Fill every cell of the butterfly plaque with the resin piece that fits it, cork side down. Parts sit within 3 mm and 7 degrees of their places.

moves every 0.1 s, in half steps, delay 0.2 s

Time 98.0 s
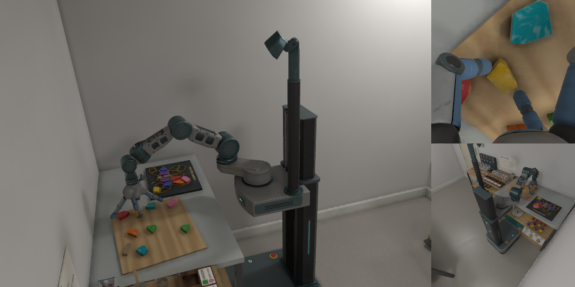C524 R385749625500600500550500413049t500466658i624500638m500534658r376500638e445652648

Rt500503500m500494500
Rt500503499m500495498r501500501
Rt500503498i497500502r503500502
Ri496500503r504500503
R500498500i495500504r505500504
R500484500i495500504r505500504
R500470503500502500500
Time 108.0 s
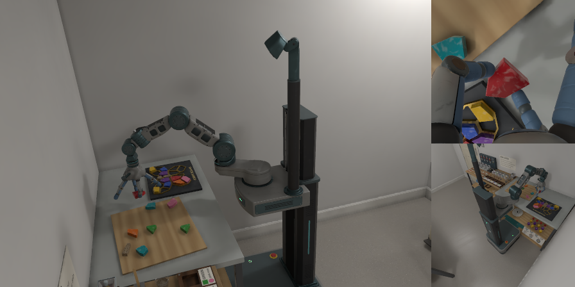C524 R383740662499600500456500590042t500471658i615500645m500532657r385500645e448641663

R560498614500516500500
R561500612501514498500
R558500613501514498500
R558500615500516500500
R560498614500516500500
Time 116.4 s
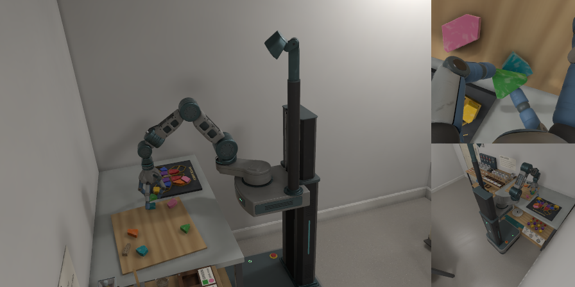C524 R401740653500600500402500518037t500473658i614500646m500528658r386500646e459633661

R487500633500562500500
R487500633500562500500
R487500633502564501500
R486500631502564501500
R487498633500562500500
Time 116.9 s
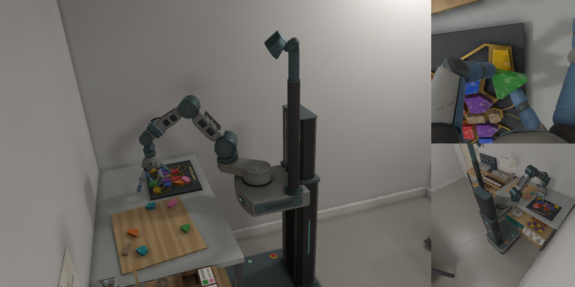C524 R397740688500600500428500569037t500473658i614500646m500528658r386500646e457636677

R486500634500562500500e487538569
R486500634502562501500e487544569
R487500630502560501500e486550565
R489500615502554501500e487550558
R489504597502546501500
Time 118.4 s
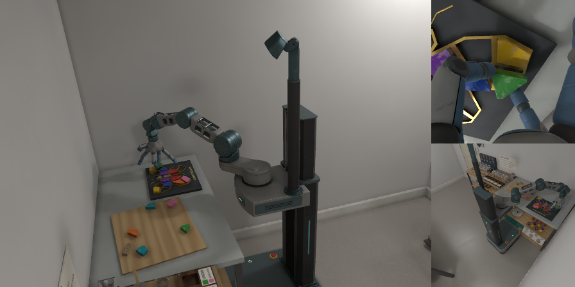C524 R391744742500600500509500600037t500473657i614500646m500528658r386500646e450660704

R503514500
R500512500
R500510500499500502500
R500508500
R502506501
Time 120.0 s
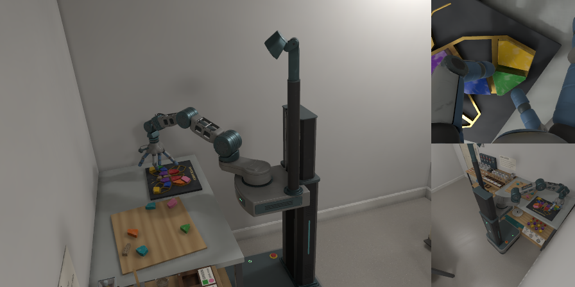C524 R392745742500600500509500600046t500468658i614500646m500533658r385500646e450659705

R496486417500458500500i505500496r495500495
R495494400501450498500i504500497r497500497
R496500387501444498500r498500498
R495500378500440500500
R494500374498438499500e504472445
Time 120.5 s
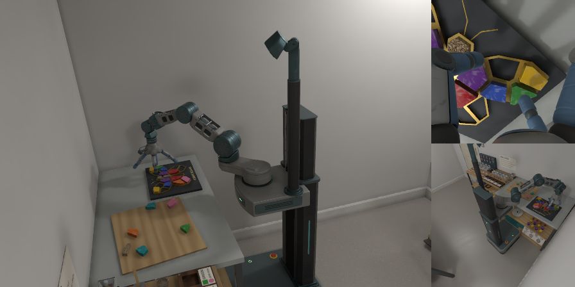C524 R391741723500600501475499597078t500451658i623500639m500549657r377500639e452647692

R495500373498436499500
R496500374498436499500
R493498371500436500500
R495500373500438500500
R495500373498438499500
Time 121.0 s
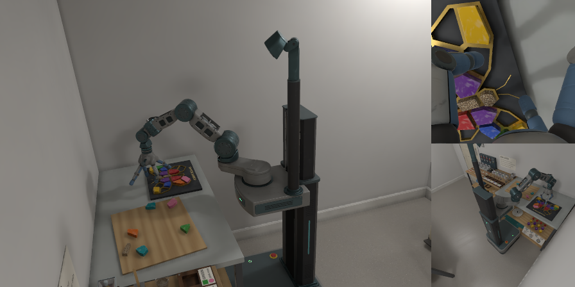C524 R390741690500600500426500567079t500451658i624500638m500549657r377500638e452640676

R494500374498438499500
R495500373500436500500
R495500373500436500500
R495500373500438500500
R494500374500438500500e491514441
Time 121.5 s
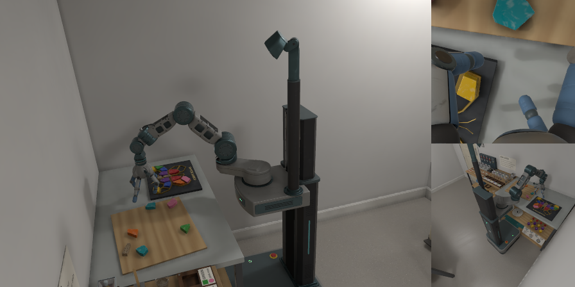C524 R389741656500600500401500515079t500451658i624500638m500549657r377500638e451639659

R494500374500438500500
R495500376498438499500
R495500373498436499500
R495500373500436500500
R494500374499438502500
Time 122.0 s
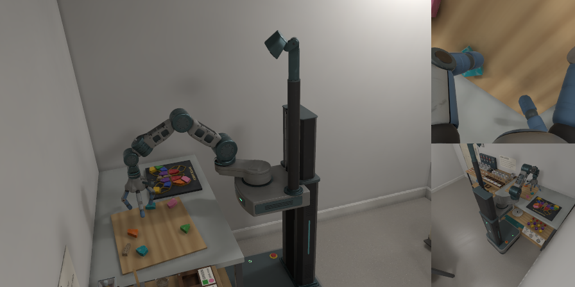C524 R388741622500600500409500458079t500451658i624500638m500549657r377500638e448644642

R495500373499438502500r499500500
R495500373500438500500
R495500373500436500500
R494500377499438502500
R495502391499446502500
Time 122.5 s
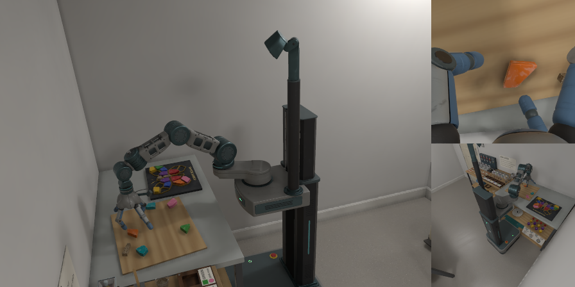C524 R387741589501600500448501415079t500451658i624500638m500549657r376500638e444653621

R496506408500454500500
R497516434500466500500
R499522456499478502500
R498518472499486502500
R499510477499488502500
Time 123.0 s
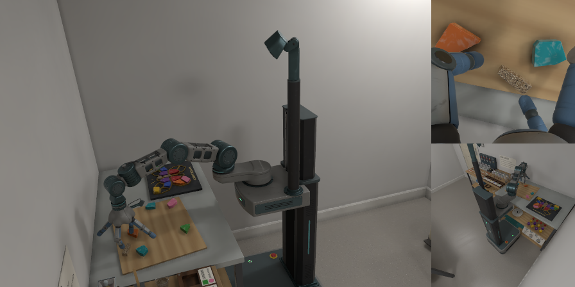C524 R386743564501600500488501401079t500451658i624500638m500549657r376500638e443665605

R500506484
hold
hold
hold
hold
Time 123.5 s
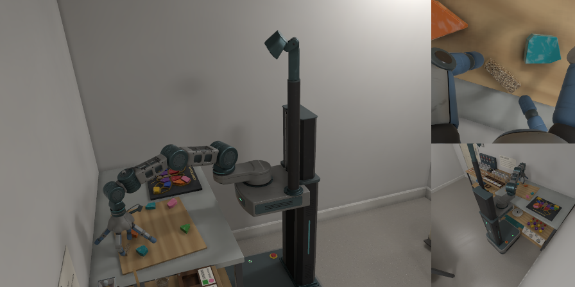C524 R386745560500600500495500400079t500451658i624500638m500549657r376500638e443667603

R497510500t500505500m500495500
R497520500500502500500
R497522500t500506500m500495500
R500514500t500506500m500495500
R500508500t500506500m500495500
Rt500506500m500495500
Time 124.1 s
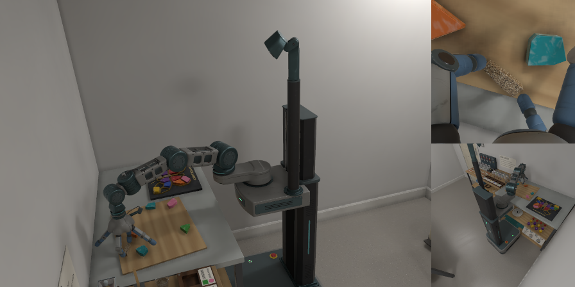C524 R385749560500600500494500400068t500457658i624500638m500544657r376500638e442669602

Rt500502499m500497499
R500498500t500502499i498500502m500496499r503500502
R500486500i496500503r504500503
R502470504i496500504r505500504
R506462527500506500500i496500503r505500504e506468529
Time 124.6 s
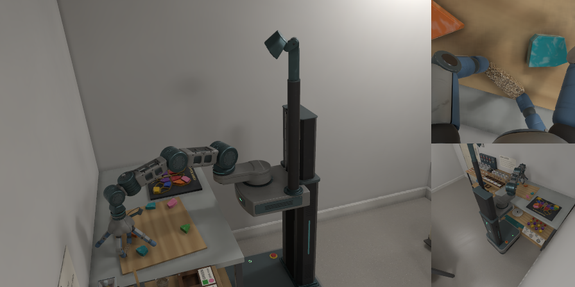C524 R385749560500600500494500400064t500460658i622500640m500543657r378500640e442669602

R513462554500512500500i495500504
R519468584498520499500r504500503
R526476600497524500500i496500503r503500503
R529488616497526500500
R532496627497528500500
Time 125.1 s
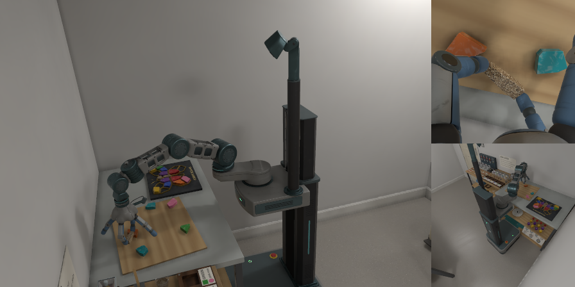C524 R390740579499600499479498402064t500460658i615500645m500543657r384500645e446654617

R534500631496528499500r499500499
R535500630497528497500r497500497
R535500630498530499500
R535500630498530499500r502500501
R535500630497530500500e540472588
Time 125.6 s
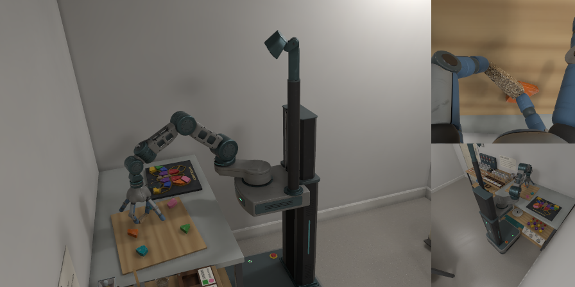C524 R397740610498600496456496410064t500460658i614500646m500543657r383500644e454639642

R534500631499528502500
R534498631499528502500
R534498628497528500500
R534500628498530499500
R532500630500530500500
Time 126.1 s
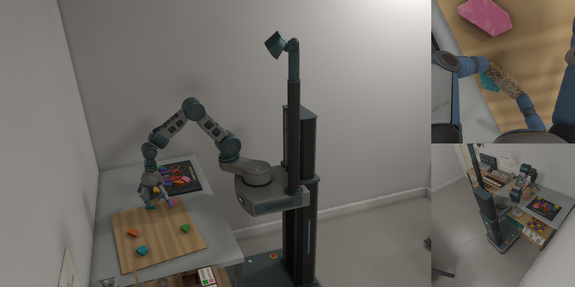C524 R406740644495600495434493425064t500460658i614500646m500543657r386500646e465632664

R534500628499530502500
R534500628499530502500
R532500630499530502500
R534500628499528502500
R534500628500528503500
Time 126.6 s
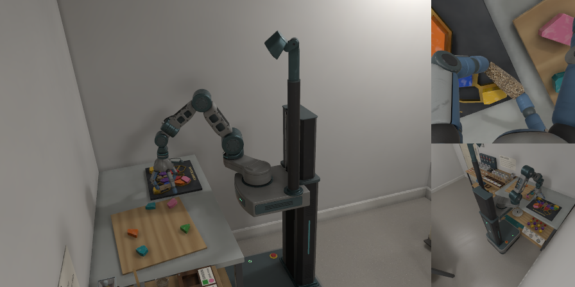C524 R414740679492600495416491446064t500460658i614500646m500543657r386500646e475629681

R533498625500528503500
R528498613500526503500e529506555
R526502595499522502500
R520512568500516500500
R510520543502510501500
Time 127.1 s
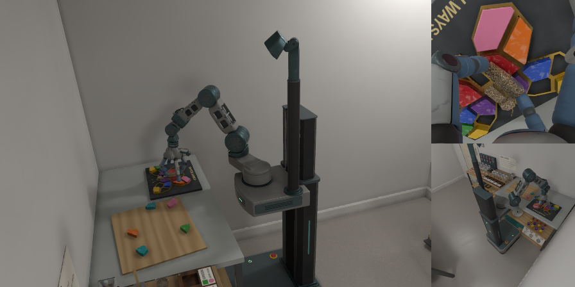C524 R423740712489599496406488469064t500460658i614500646m500543657r386500646e483630696

R505518528502508501500
R507510522
R505504512
hold
R498500499
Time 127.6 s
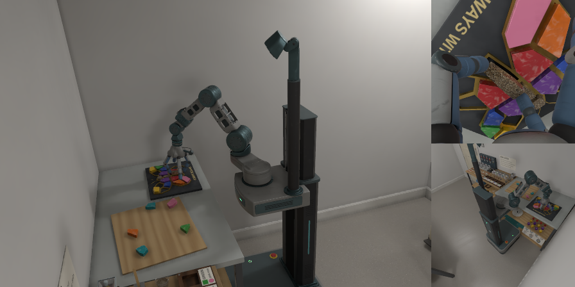C524 R424743718488599497404488474064t500460658i614500646m500543657r386500646e483631700

hold
R500500500500502500500
hold
hold
R503504500
R504510501500502500500
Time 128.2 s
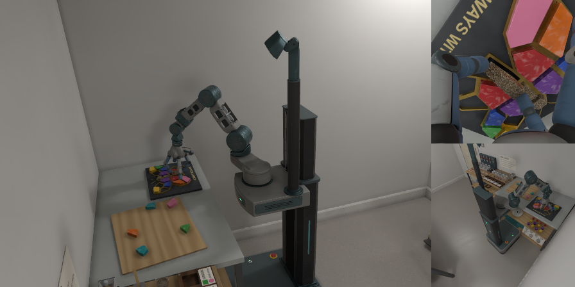C524 R424744718488599497404488474064t500460658i614500646m500543657r386500646e483631700

R502512501
R500510500
R500508500
R500506500
hold
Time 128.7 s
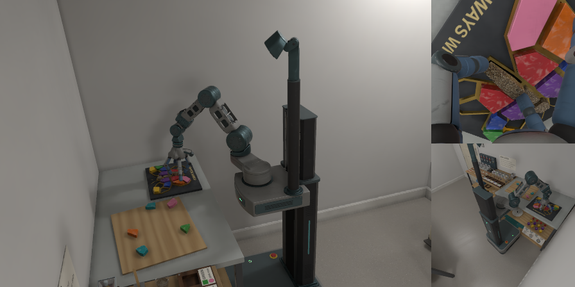C524 R425746718488599497404488475064t500460658i614500646m500543657r386500646e482632700

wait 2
Rt500501500m500498500
Rt500501500m500501500
Rt500498500m500502500
Rt500497500m500503500
Rt500497500
Rt500497500i504500497m500501500r496500497
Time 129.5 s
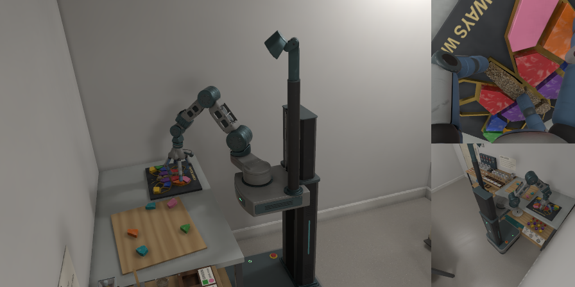C524 R425747718488599497404488475068t500458658i614500646m500545658r386500646e481632701

Ri507500495m500499500r493500495
Ri507500494m500499500r493500494
R501492498i506500495r495500495
R501478498r497500497
R500470500501500493500i502500498r497500498
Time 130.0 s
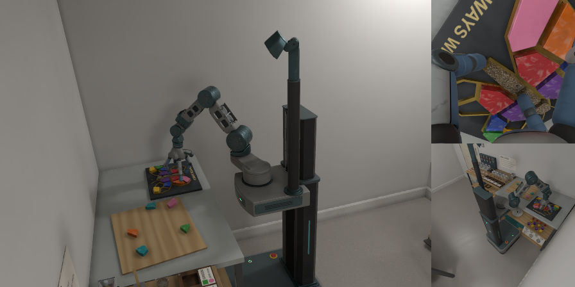C524 R425746718488599497404488475071t500455658i621500641m500545658r379500641e482632700

R497470500504500480500r499500500
R496478499506500478500i501500499r499500500
R497490497503500487500
hold
hold
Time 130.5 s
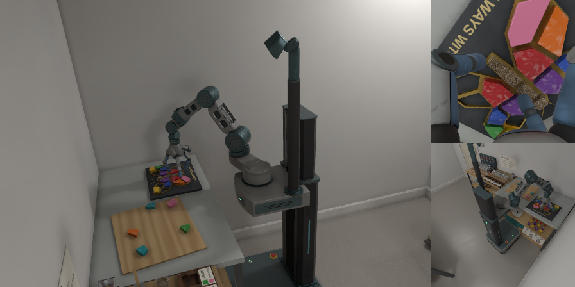C524 R425740718499600500403499475071t500455658i624500639m500545658r376500638e479631697

hold
R499500477500506500500t500511500m500489500
R498500453500512500500t500504499i499500501m500495499r501500501
R498500424501520498500t500504500i500500499m500496500r500500499
R499500401501528498500t500502500m500498500r500500499
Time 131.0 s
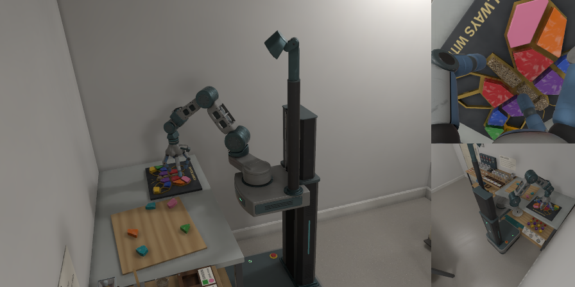C524 R425740713500600500402500479058t500462658i624500638m500539658r376500638e479631695

R498502384500534500500t500504499i498500502m500496499r503500502
R498502373500536500500t500504500i501500500m500496500r499500500
R497502370500536500500t500503499i499500501m500496499r500500501
R499502368500536500500t500502500i501500499m500498500r499500499e494494444
R499502368497536500500t500502499i499500501m500497499r502500502
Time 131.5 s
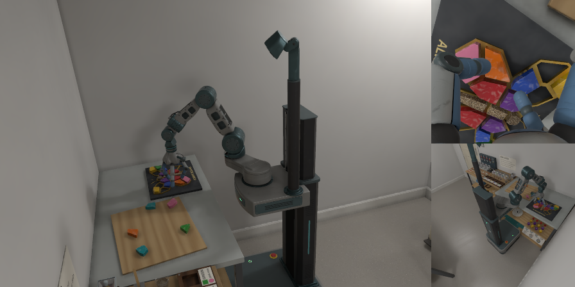C524 R425740686500600501400500506051t500465657i623500639m500535657r377500639e478627680

R499502371497536500500t500499501i501500499m500501501r500500499
R497502385498532499500t500501500i498500502m500498500r501500501
R500504404500528500500i496500503r503500503
R500514433500520500500t500500501i501500499m500500501r499500499
R500524457499512502500t500499500m500501500
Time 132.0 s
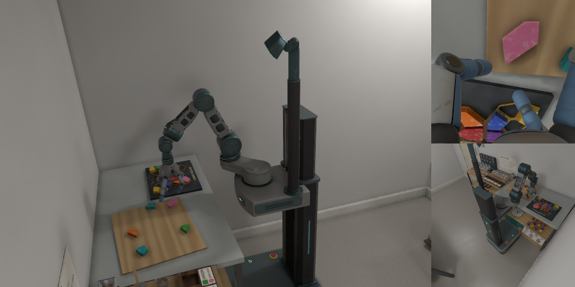C524 R424741654500600501407500536048t500466657i623500640m500533657r377500639e475626665

R497522476497506500500
R501512487498504499500
R500504494
hold
hold
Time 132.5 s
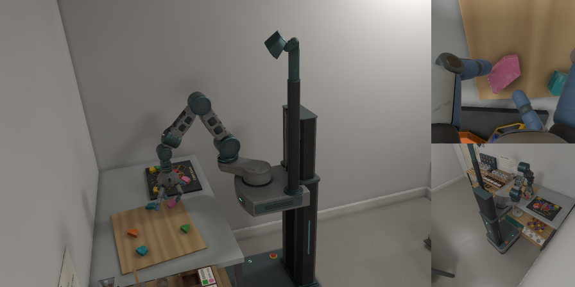C524 R424745645501600500411500545049t500466657i624500638m500534657r376500639e471627660

hold
R502512501t500504500m500496500
R503522503
R502522501t500504500m500496500
R499514502t500504500m500496500
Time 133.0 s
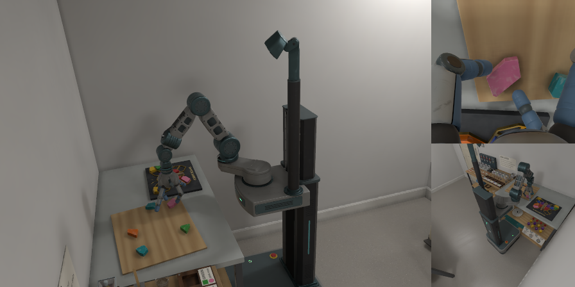C524 R425748645501600500411500545044t500469657i624500638m500531657r376500638e469628660

R500506500t500504500m500496500
R500502500t500504500m500496500
Rt500504500m500496500
R500498500t500499500m500499500
R500486500t500501499i497500503m500497498r501500501
R500470503i494500505m500497498r503500503
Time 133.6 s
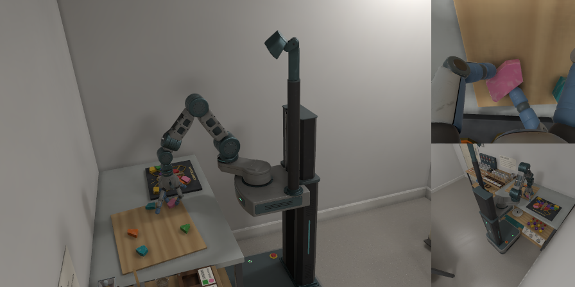C524 R425749645500600500411500545034t500474657i624500638m500527658r376500638e468629659

R500462521t500504499m500496499r504500503
R501462544500498500500i496500503r503500503
R503470572500494500500i496500503r503500503
R504480592500492500500t500502500r505500504
R504490607500490500500i497500502r502500502
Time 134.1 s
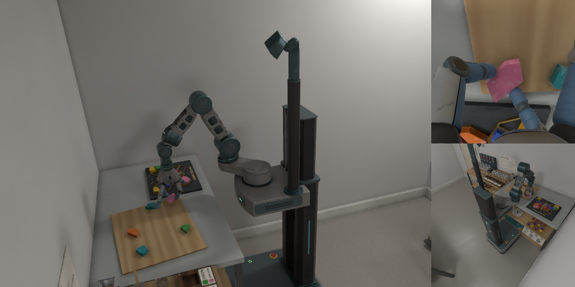C524 R425742651500600500410500544034t500474657i618500643m500527657r380500642e475626666

R502496616500490500500
R503500620500490500500
R503500620500490500500
R505500619500490500500
R505500619503490500500
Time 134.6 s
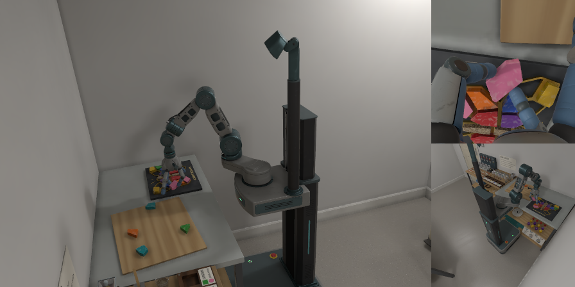C524 R425740681500600499406500535034t500474658i614500646m500526658r382500644e479626680

R505500619503490500500e508516558
R503500617500490500500
R503500620500490500500
R503500617502490501500
R504500605502492501500
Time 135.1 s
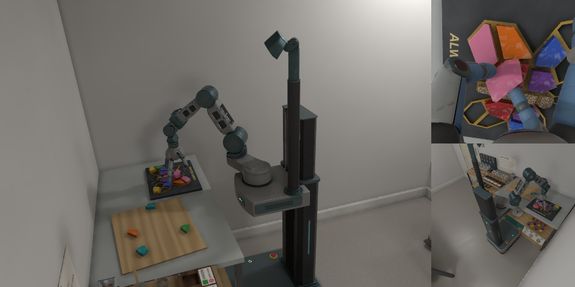C524 R426740716500600499403501525034t500474658i614500646m500526658r382500644e479630696

R505504588502494501500
R501514562502496501500
R501520538501496498500
R501516523
R501510514
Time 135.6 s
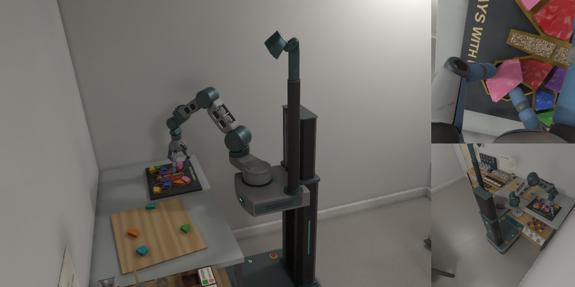C524 R427742735500600500402500520034t500474658i614500646m500526658r382500644e478636706

R499504507502500501500
hold
hold
hold
R503506500
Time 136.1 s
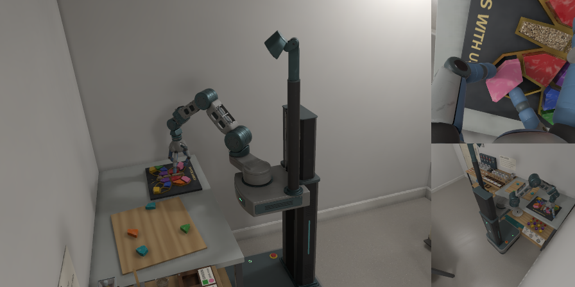C524 R427744738500600500402500519034t500474658i614500646m500526658r382500644e477637707

R504510501
R503512500
R501512498
R501514498
R500514500
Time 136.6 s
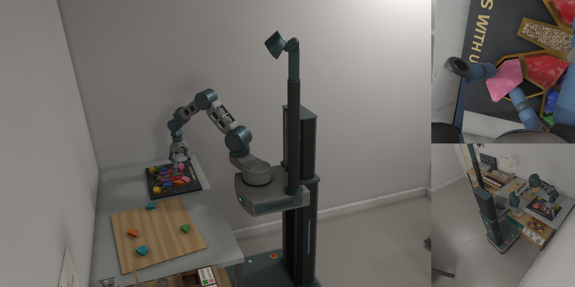C524 R427746738500600500402500519034t500474658i614500646m500526658r382500644e477638708

hold
R500502500
hold
hold
Rt500501499m500498499
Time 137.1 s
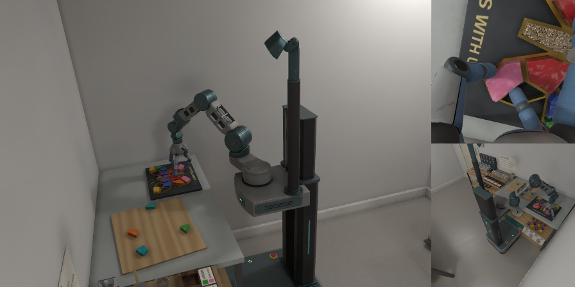C524 R427748738500600500402500519034t500474658i614500646m500526658r382500644e476638708

R500498500t500499500m500499500
R500496500t500498500m500502500
R500492500t500496500m500504500
R500480500t500491500i503500498m500509500r498500498
R501470496t500493500i506500495r496500497
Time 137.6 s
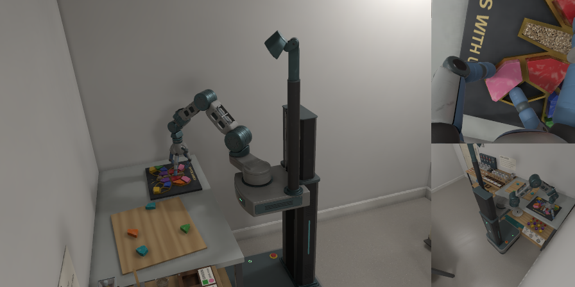C524 R427747738500600500402500519038t500471658i614500646m500528658r382500644e476638708

R503470473i507500494m500505500r495500496
R505476446i506500495r496500496
R508486419500502500500r497500497
R511496397
R512500380500502500500i502500499
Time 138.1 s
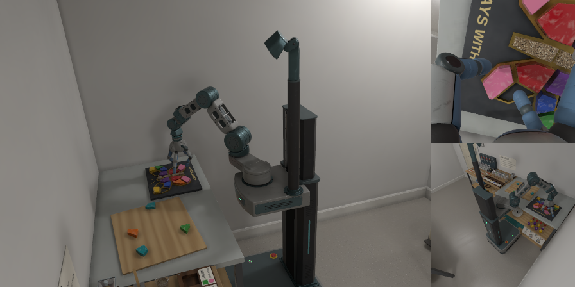C524 R429741728500600500402500519052t500465658i622500640m500535658r377500639e480632701

R515500372498502499500r499500499e518476444
R516500367498502499500i501500499e518480446
R516500367498504499500
R514500366
R514500366498502499500
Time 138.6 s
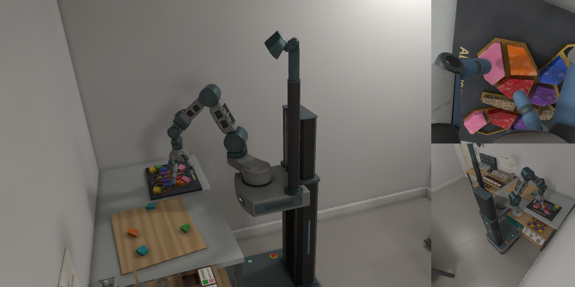C524 R433741695500600501402500522052t500465658i624500638m500536658r376500638e484626686

R514500369
R514500369498502499500
R516500367497504500500
R516500367
R516500367500502500500
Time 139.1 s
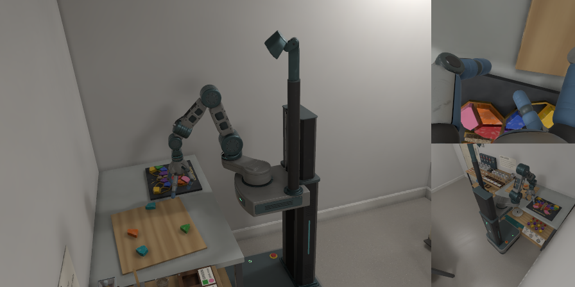C524 R437741656500600500403500525052t500465658i624500638m500536658r376500638e485623670

R513500367500502500500
R516500367498502499500
R516500370498502499500
R514500369500504500500e483510432
R514500369e483512429
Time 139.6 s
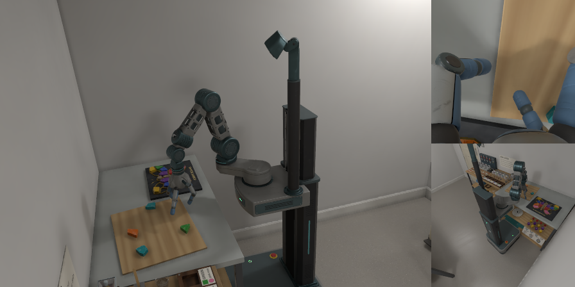C524 R441741624500600500404500527052t500465658i624500638m500536658r376500638e481623652

R514502384
R511506403497502500500
R507514432
R504520456
R503518473
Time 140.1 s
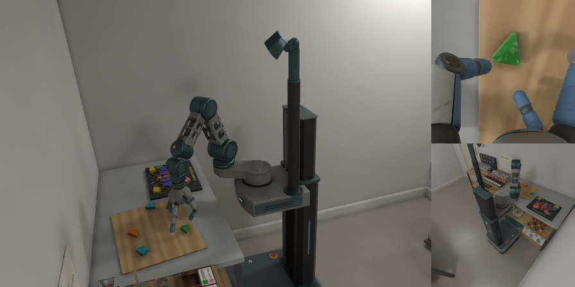C524 R445743596500600501404500529052t500465658i624500638m500536658r376500638e477626635

R503510479
R501504487
hold
hold
hold
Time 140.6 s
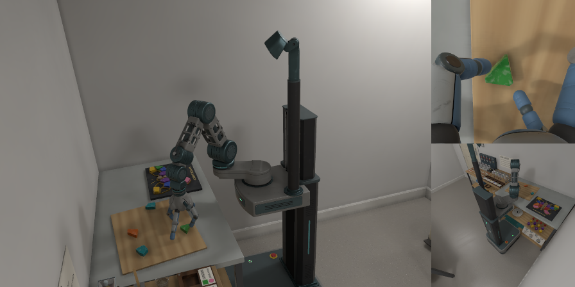C524 R445745591500600500404500529052t500465658i624500638m500536658r376500638e475627630

R502512501t500506500m500494500
R503522503
R503522503t500506500m500494500
R502516501t500506500m500494500
Rt500506500m500494500
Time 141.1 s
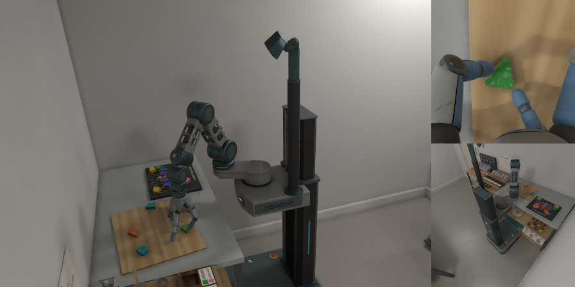C524 R445749592500600500404500529041t500470658i624500638m500530658r376500638e474629629

Rt500501499m500498499
Rt500502499i498500502m500495498r501500501
R500498500t500502498i497500503r503500503
R500484500t500504499i496500504m500494498r504500503
R497470503r504500503
R490462520500504500500i497500502r503500503
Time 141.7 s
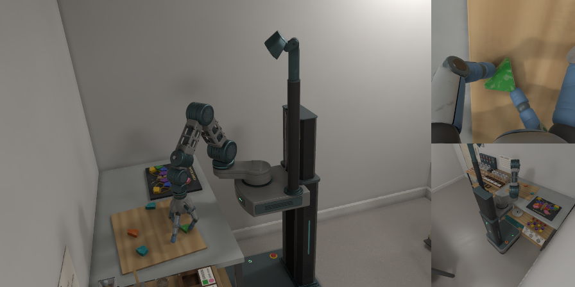C524 R446749592500600500404500529037t500472657i622500640m500528658r378500640e474628629

R481464542500510500500t500504499r505500504
R472470568500514500500i498500502r505500504
R466480587501518498500i496500503r503500502
R460490600501522498500r502500501
R454496609500524500500
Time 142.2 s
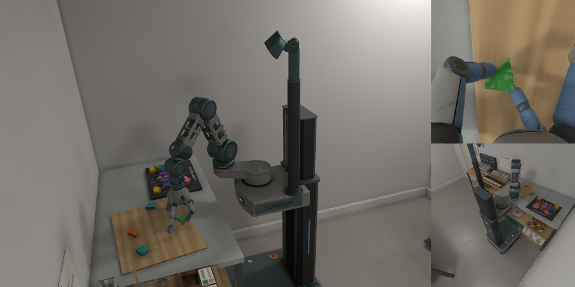C524 R441741602500600500407500536036t500473658i618500643m500528658r384500645e477625641

R453500613500524500500
R453500613500524500500
R453500613502524501500
R453500613502526501500
R453500613500526500500
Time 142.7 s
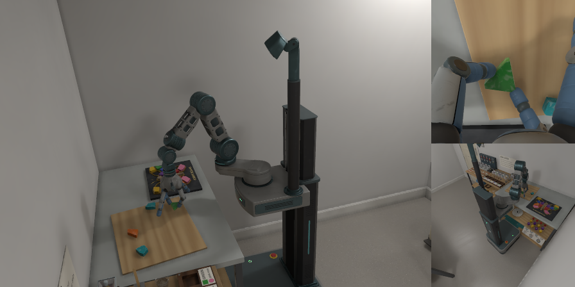C524 R429740631500600499417501556036t500473658i615500646m500528658r386500646e475625656

R453500613500524500500e481514555
R455500612502524501500
R454498609502524501500
R458500596502522501500
R464504583500518500500
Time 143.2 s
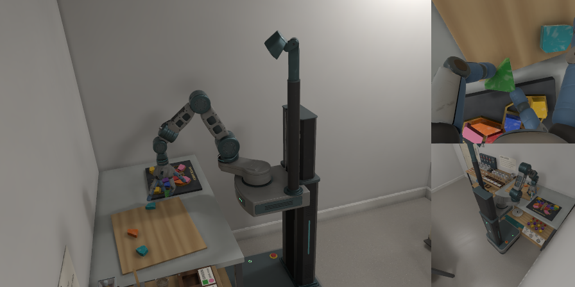C524 R416740661500600500432500573036t500473658i615500646m500528658r386500646e470628669

R477514560500512500500
R485520538502508501500
R490518520
R494510513502504501500
R496504507
